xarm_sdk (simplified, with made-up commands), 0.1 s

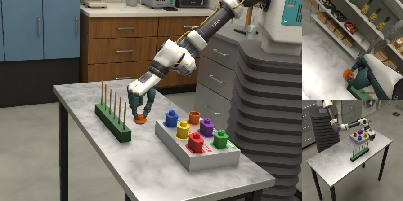R 456 -542 128, 2 -4 -100, 65 -76 5, 8, tips 15 30 124, 16 60 125, 7 45 63, -10 42 56, -22 42 51. Base. Camera 1640 -471 641, -93 -3 -36, -6 100 7
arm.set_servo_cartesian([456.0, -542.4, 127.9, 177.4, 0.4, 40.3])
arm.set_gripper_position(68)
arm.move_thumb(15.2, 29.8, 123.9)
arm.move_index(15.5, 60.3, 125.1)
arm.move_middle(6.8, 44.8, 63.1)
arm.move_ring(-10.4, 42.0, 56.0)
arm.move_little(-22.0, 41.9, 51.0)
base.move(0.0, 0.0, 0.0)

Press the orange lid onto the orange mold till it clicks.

arm.set_servo_cartesian([456.2, -542.4, 140.8, 177.6, 0.3, 40.3])
arm.set_gripper_position(0)
arm.move_thumb(16.0, 40.4, 121.2)
arm.move_index(16.6, 50.7, 122.0)
arm.move_ring(-10.4, 41.9, 56.5)
arm.move_little(-21.5, 41.9, 50.8)
base.move(0.1, 0.0, 0.0)
